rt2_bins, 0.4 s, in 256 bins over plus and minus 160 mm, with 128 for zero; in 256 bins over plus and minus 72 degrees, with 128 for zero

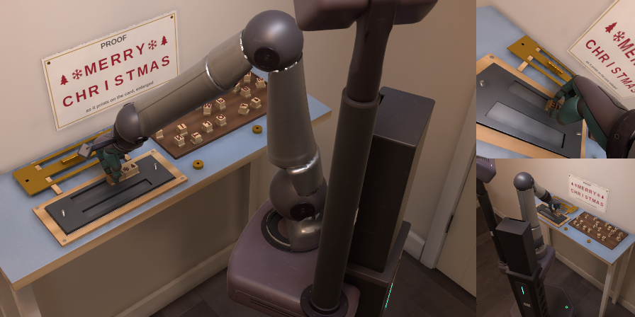R 486 39 34, -1 1 -100, 90 -43 -2, 5, tips 15 32 124, 16 60 125, 7 45 62, -10 42 56, -22 41 51. Base. Camera -205 874 1013, 31 -68 -66, -90 -43 2

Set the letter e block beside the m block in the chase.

0 127 128 126 128 127 128 255 129 121 131 127 134 131 128 128 128 128 128 128 128 128 128 128 128 128
